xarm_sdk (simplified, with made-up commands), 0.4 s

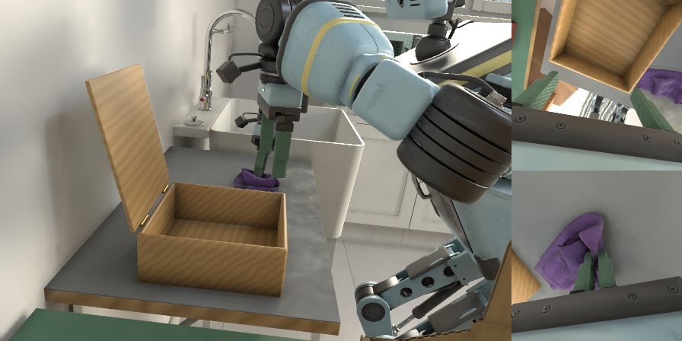R 486 -53 21, 10 40 -91, -19 -89 -42, 7. L 454 303 192, 0 0 -100, 22 -98 0, 109. Base. Camera 449 946 404, 4 -94 -35, -99 -8 9
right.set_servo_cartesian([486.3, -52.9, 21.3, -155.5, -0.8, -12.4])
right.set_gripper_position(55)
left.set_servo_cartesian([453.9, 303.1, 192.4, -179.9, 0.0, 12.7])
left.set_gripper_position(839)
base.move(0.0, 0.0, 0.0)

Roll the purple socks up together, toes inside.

right.set_servo_cartesian([485.2, -49.2, 44.0, -166.5, -0.6, -7.5])
right.set_gripper_position(39)
left.set_servo_cartesian([454.6, 303.4, 191.9, -179.9, 0.0, 12.7])
base.move(0.2, 0.0, 0.0)
